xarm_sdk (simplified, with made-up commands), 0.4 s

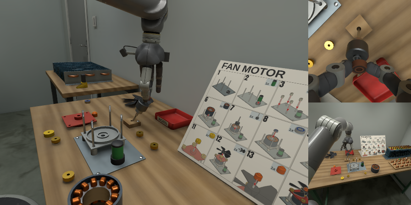R 631 -397 928, -2 3 -100, 78 62 0, 19, tips 0 -23 175, 30 95 177, 0 20 177, -30 95 176. Camera 223 -852 1111, 66 67 -33, 73 -69 5
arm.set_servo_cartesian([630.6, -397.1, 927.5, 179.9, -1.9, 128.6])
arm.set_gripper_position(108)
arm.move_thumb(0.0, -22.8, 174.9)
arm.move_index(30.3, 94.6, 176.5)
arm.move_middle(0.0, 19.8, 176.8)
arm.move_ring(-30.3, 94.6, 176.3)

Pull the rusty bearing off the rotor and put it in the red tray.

arm.set_servo_cartesian([627.5, -399.6, 928.3, 173.1, -2.4, 125.8])
arm.set_gripper_position(26)
arm.move_thumb(0.0, 13.3, 155.8)
arm.move_index(30.3, 94.0, 176.3)
arm.move_middle(0.0, -34.1, 138.0)
arm.move_ring(-30.3, 94.0, 176.1)
